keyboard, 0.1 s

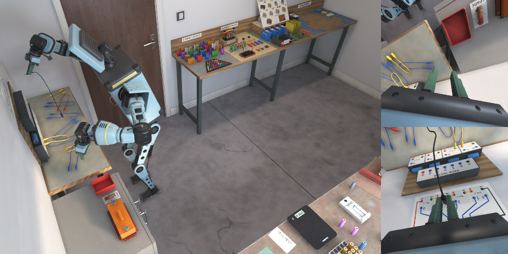R -1037 932 1542, -49 82 -30, 53 1 -85, 12. L -630 1199 1068, -26 97 3, -11 0 -99, 30. Base. Camera 1432, -1 68 73, 100 2 0

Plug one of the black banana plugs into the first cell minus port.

R> d13 f4 s8 x12
